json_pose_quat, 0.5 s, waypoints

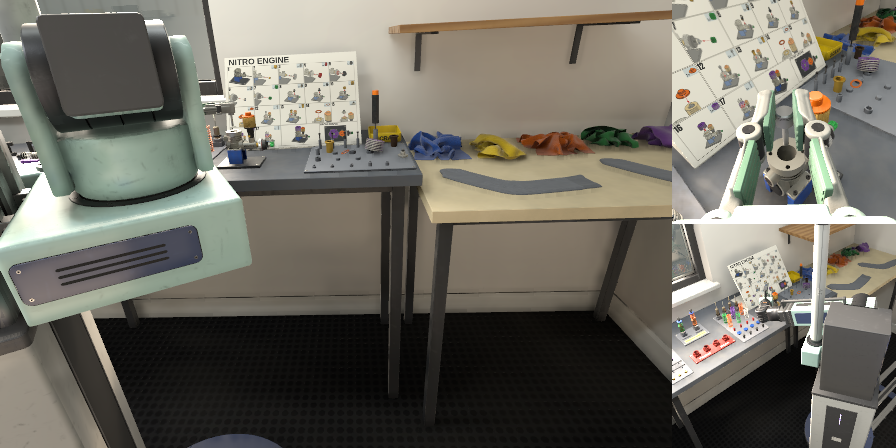R 278 525 1006, 97 24 -8, 24 -97 0, 14. Base. Camera 68 -543 1161, 39 81 -44, 89 -45 -5
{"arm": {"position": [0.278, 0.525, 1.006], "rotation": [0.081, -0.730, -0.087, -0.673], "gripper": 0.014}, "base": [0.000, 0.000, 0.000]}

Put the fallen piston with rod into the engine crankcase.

{"arm": {"position": [0.279, 0.526, 0.995], "rotation": [0.084, -0.730, -0.091, -0.672], "gripper": 0.000}}
